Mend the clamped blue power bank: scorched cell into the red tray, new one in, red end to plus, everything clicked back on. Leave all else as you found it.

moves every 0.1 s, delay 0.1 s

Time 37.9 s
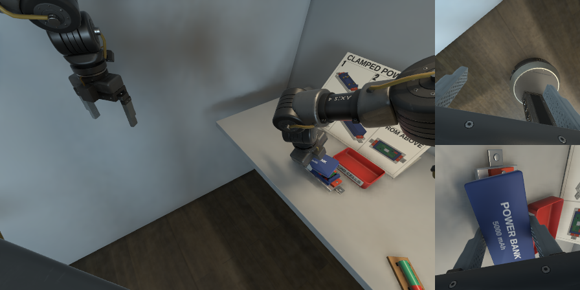C546 R581630362549585519565450558058e579538311 L429588360500600500596500472110e393495313

R461502504491507531500
R458510504490508532500
R463517504491507528500
R471522503493505521500
R483526502496503513500
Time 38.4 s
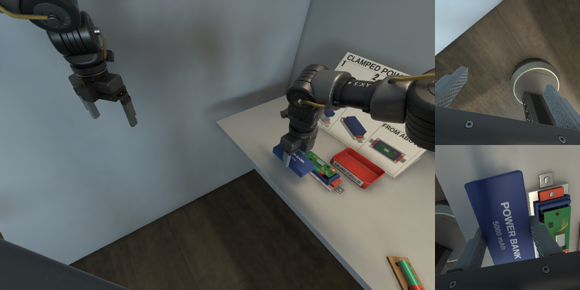C546 R563634363508600502584492553058e584542310 L429588360500600500596500472110e393495313

R493527500
R499521500
R500513499
R500507500
R500503500500500500516
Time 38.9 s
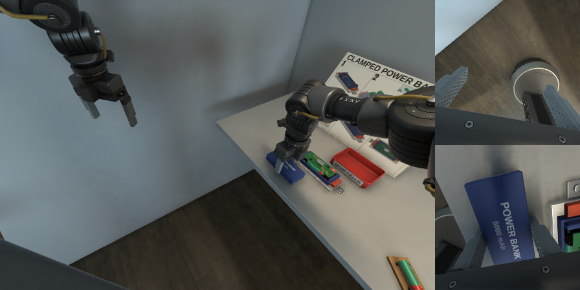C546 R560645364500600500586500552058e583552311 L429588360500600500596500472110e393495313

R501501500
hold
hold
hold
hold
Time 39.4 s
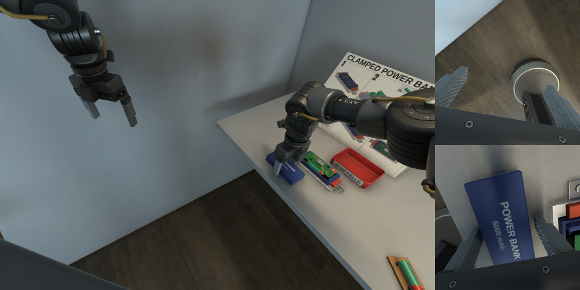C546 R561645364500600500586500552074e583552311 L429588360500600500596500472110e393495313

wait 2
R500493500
R500485500
R500474500
R502469499
R509471499
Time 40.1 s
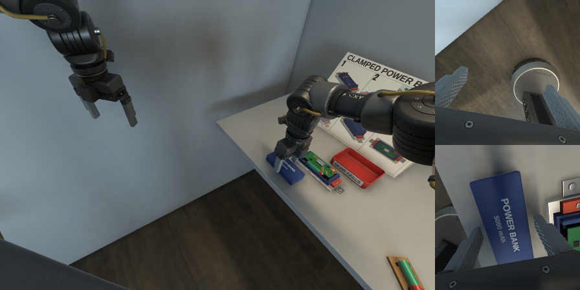C546 R561638364500600500586500552074e584546310 L429588360500600500596500472110e393495313

R519479499500500500460
R535487498500500500460
R547491497500500500460
R552496496500500500469
R547500497
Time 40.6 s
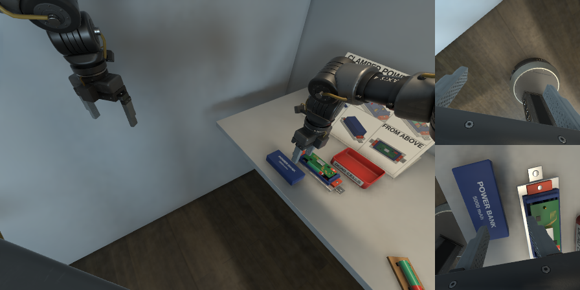C546 R576629363500600500586500552040e596540306 L429588360500600500596500472110e393495313

R535503498
R521504499
R509503500
R503501500
hold
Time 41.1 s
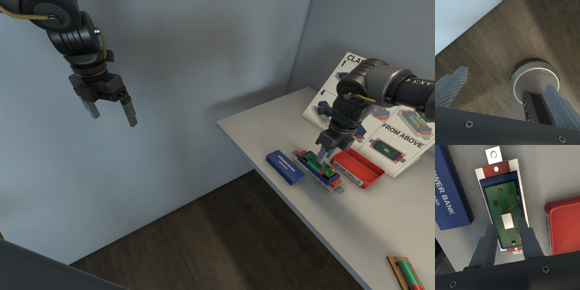C546 R589631362500600500586500552031e601541304 L429588360500600500596500472110e393495313

hold
R500506500
R499512500499500500500
R499514500
R500512500
R501507500
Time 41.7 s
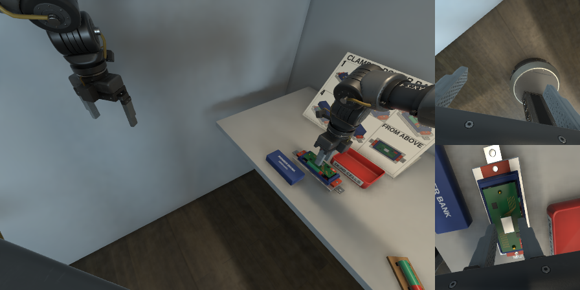C546 R589635362500600499586500552031e600545305 L429588360500600500596500472110e393495313

hold
R500501500
R500501500500500500469
hold
hold
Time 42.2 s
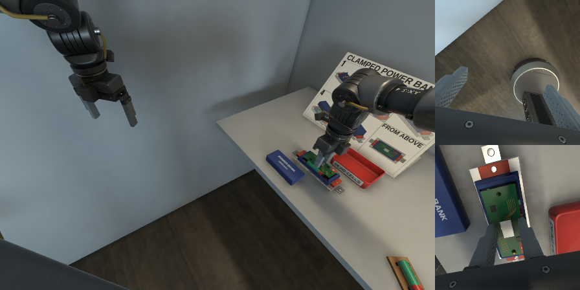C546 R589637362500600499586500552031e600545306 L429588360500600500596500472110e393495313

hold
hold
hold
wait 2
R500495499
R500490498
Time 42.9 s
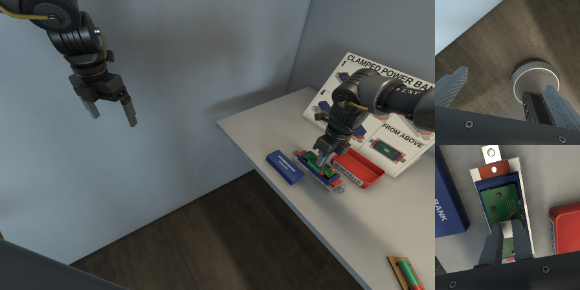C546 R589636362500600499586500552015e600545305 L429588360500600500596500472110e393495313

R499484495
R498484489
R495487476
R492492462
R490499453e536492478
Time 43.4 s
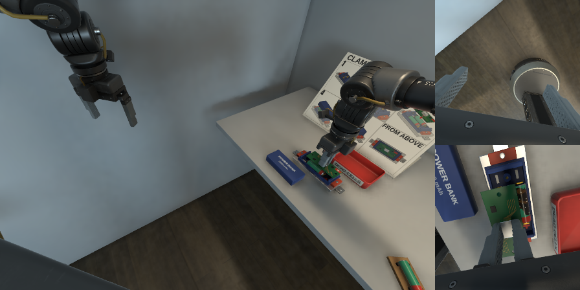C546 R588630353501600500586500552015e610539300 L429588360500600500596500472110e393495313

R490507451e531497480
R491515458
R493521469
R496527482
R499529493
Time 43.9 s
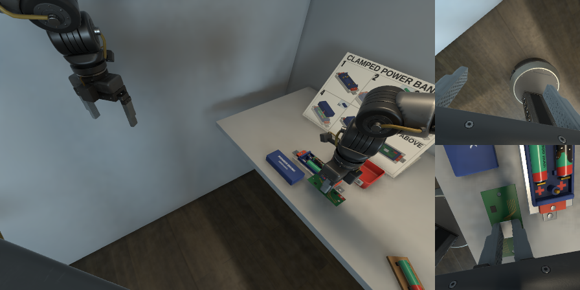C546 R584638335500600500586500552015e620542294 L429588360500600500596500472110e393495313

R500525498
R500517500
R500508500
R500503500501500500512
hold
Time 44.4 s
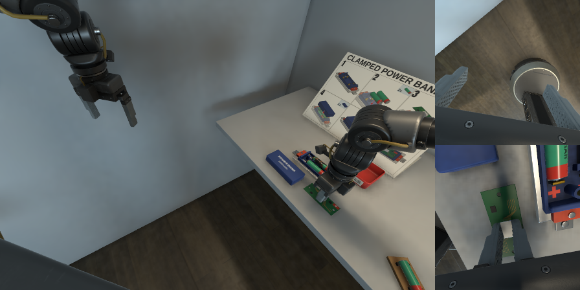C546 R584646334500600500586500552015e620548295 L429588360500600500596500472110e393495313

hold
hold
hold
hold
R500493499
R500486500
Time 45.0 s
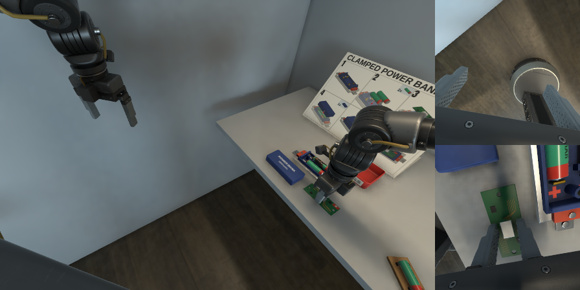C546 R584646334500600500586500552027e620548295 L429588360500600500596500472110e393495313

R500478500
R500474502
R502474511
R505480522499500500495
R507487536
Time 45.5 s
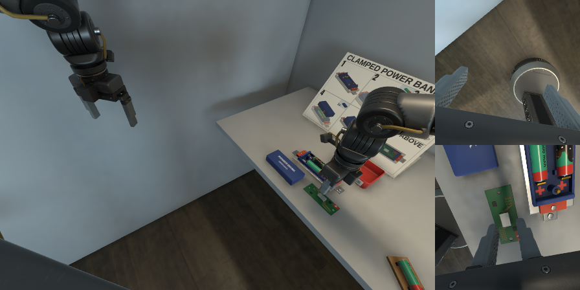C546 R585633339500600500586500552023e619540295 L429588360500600500596500472110e393495314

R509492545
R510496548
R509500544
R507503531
R504504520
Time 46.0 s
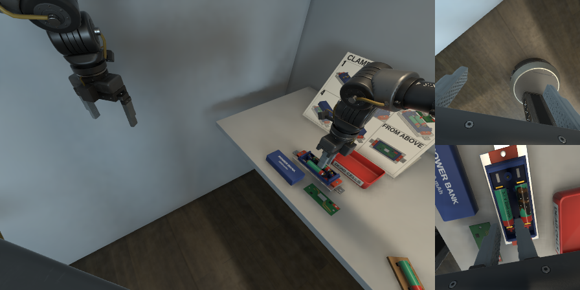C546 R589631360500600499586501552022e603542304 L429588360500600500596500472110e393495313

R502503509
hold
hold
hold
R505505502501501500500
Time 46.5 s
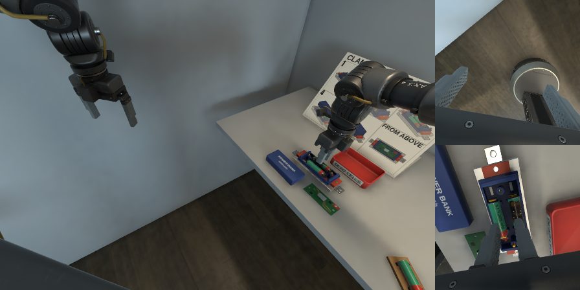C546 R589632362500600499586500552022e600543305 L429588360500600500596500472110e393495313

R509510505
R510515505
R506516505
R503514502
R501510501
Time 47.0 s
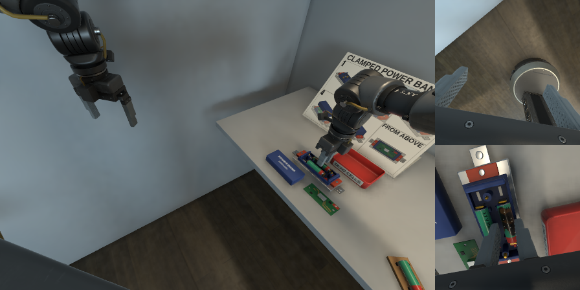C546 R593639364500600500586500551022e599548306 L429588360500600500596500472110e393495313

R500505500
R500503500
R500501500
R500501500500500500478
hold
hold
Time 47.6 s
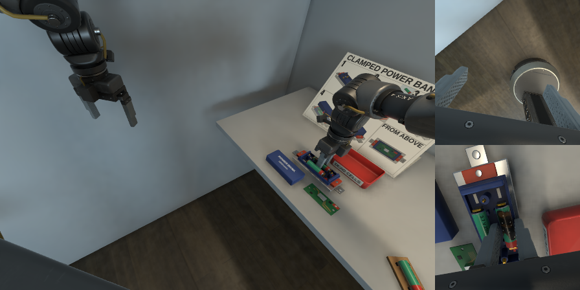C546 R593640365500600500586500551021e599549306 L429588360500600500596500472110e393495313

hold
hold
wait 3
R500496500
R500490500
R500481500
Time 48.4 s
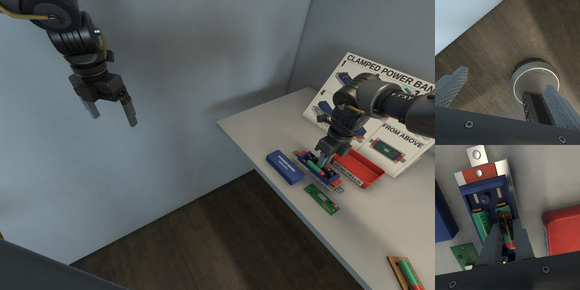C546 R593639364500600500586500551017e599549306 L429588360500600500596500472110e393495313

R502476499
R513477499501500498500
R526483498502500496500
R540490497504500493500
R550495496505500491500
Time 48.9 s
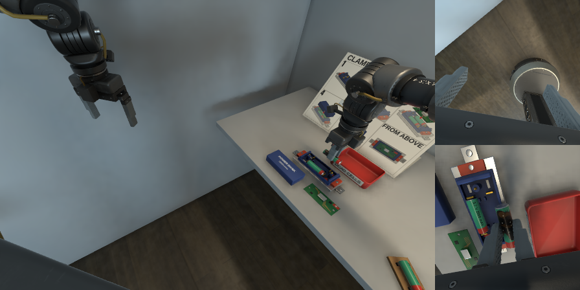C546 R603629364506600503586494551017e605541303 L429588360500600500596500472110e393495313

R552500496506500491500
R547504497505500492500
R532507498503500494500
R517508499502500496500
R507506499
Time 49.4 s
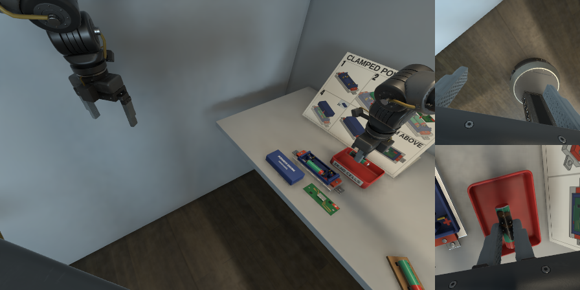C546 R621631363517598510584480550017e613541299 L429588360500600500596500472110e393495313

hold
hold
hold
R500505500
R500511500
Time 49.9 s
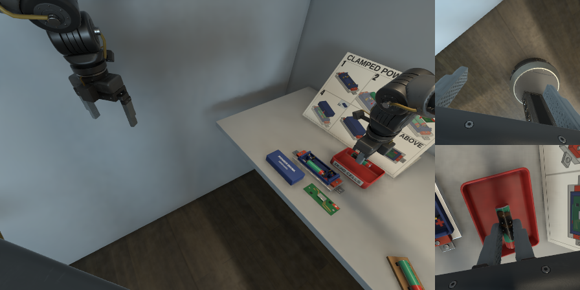C546 R623632363518598511584479550017e614542298 L429588360500600500596500472110e393495313

R500520500
R500524500
R500521500
R500513500
R500506500
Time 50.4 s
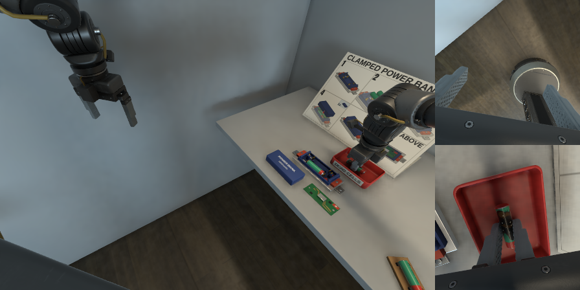C546 R623642362518598510584479550017e613548299 L429588360500600500596500472110e393495313

R500503500500499500512
hold
hold
hold
hold
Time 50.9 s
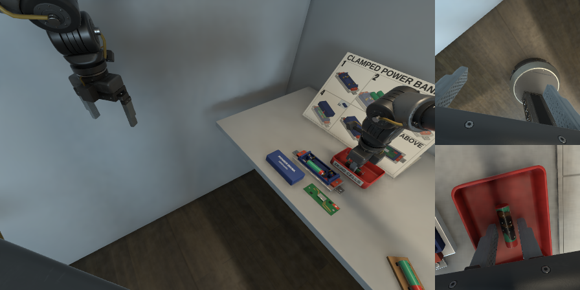C546 R623643363518598511584479551029e613549299 L429588360500600500596500472110e393495313

hold
hold
hold
R500494500
R500486500
R500476500
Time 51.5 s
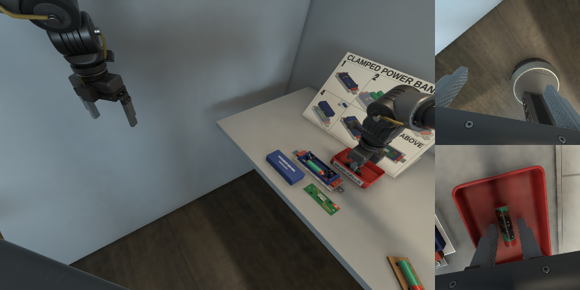C546 R623642363518598511584479551029e613549299 L429588360500600500596500472110e393495313

R499471497500501500500
R499474488500503501500
R499480478500505502500
R498487464500507503500
R497491452499510504504
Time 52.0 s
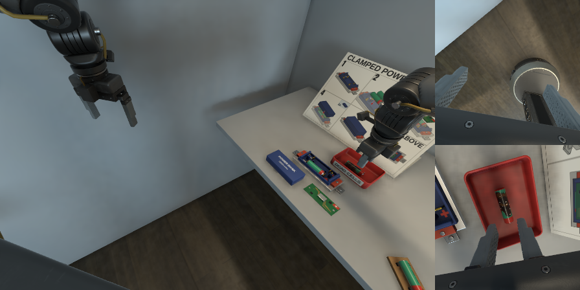C546 R622629354517598510587481545029e622538291 L429588360500600500596500472110e393495313

R496493446499511505500
R496495445499511505500
R496497445499511505500
R496499445499512505500
R496500445498512505500e524495464
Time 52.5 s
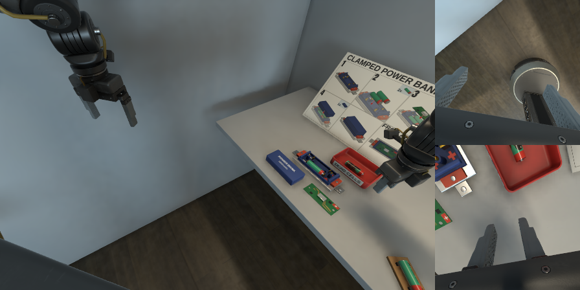C546 R620627326510599507596488527033e640536272 L429588360500600500596500472110e393495313

R496501445498512505500e520493465
R495502445498512504500
R495504443498512504500
R495506444497512504500
R496507446497511504500
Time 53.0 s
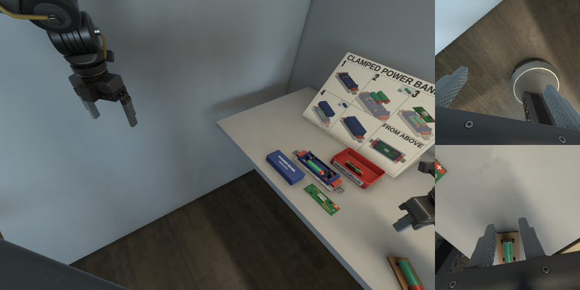C546 R618628298504600503600495506033e651537253 L429588360500600500596500472110e393495313

R497510451497510504500
R497512459498509504500e510510470
R497514473498506502500
R498512487499503501500
R500508496
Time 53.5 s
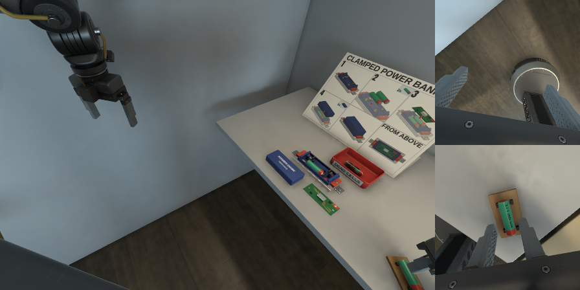C546 R617633281500600500600500493033e655541241 L429588360500600500596500472110e393495314

hold
hold
hold
R499504500
R499509500500499500500
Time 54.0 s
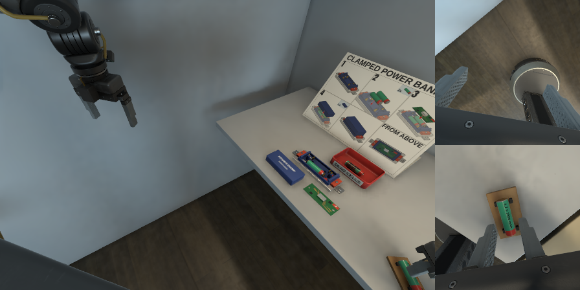C546 R617635280500600500600500493033e656542240 L429588360500600500596500472110e393495313

R500513500
R500515500
R500514500
R500510500
R500505500
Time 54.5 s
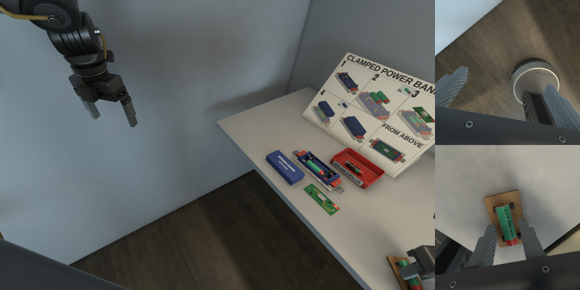C546 R617641280500600500600500494033e656546242 L429588360500600500596500472110e393495313

hold
hold
R500500500500500500467
hold
hold
hold
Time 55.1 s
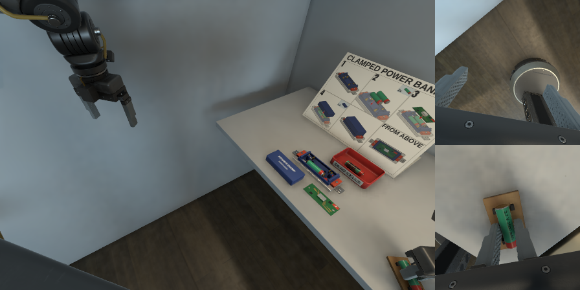C546 R617642280500600500600500494017e656546242 L429588360500600500596500472110e393495313

hold
hold
R500494500
R500487500
R500479500
R498475503500499500500
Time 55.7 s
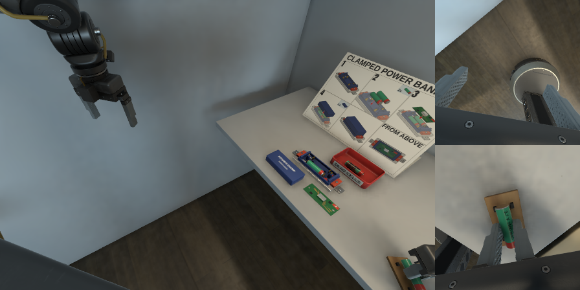C546 R617638280500600500600500494017e656544241 L429588360500600500596500472110e393495313

R496476514500497500500
R493481526500495500500e490483524
R490486538499492500500e486483536
R487489546500490500500e482485541
R485492550500490500500
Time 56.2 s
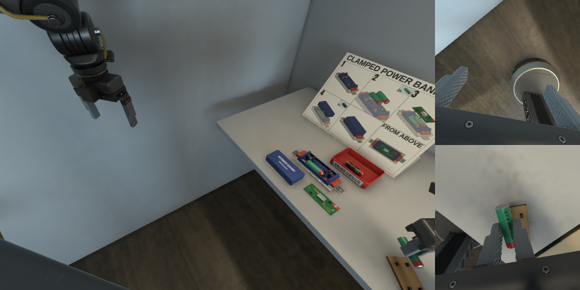C546 R613628295500600500600500505017e650536254 L429588360500600500596500472110e393495313

R486494550501490500500
R486495550501490500500
R486497550501490500500
R486498551500490500500
R485499551500489500500
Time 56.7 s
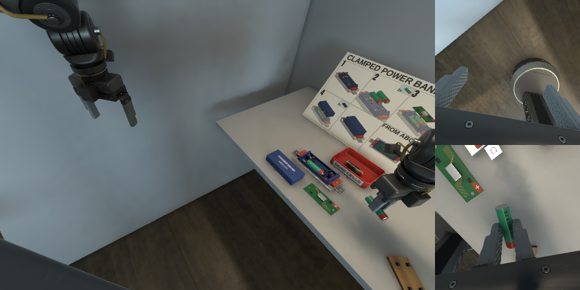C546 R605626321499600499597501523017e637534275 L429588360500600500596500472110e393495313

R485500551501489500500
R486501550501490500500e465499535
R486503550501490499500
R486503550501490499500
R486506549501490500500
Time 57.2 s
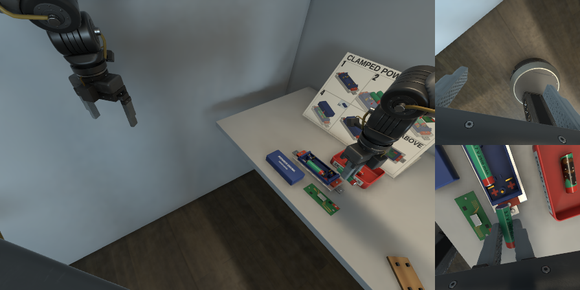C546 R598627345500600499592500539017e622534291 L429588360500600500596500472110e393495313

R487508547501490500500
R491512538501492499500
R494514526501495499500
R497515513
R500514504500499500500
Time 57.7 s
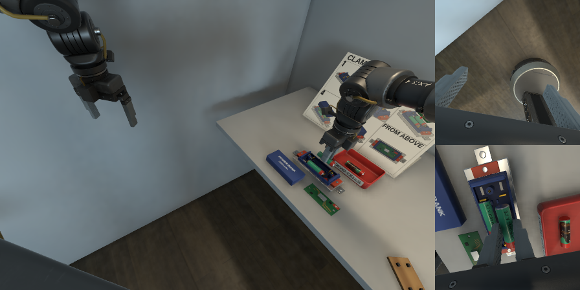C546 R593633364500600500586500551017e599543305 L429588360500600500596500472110e393495313

hold
R501503499
hold
hold
R500501500
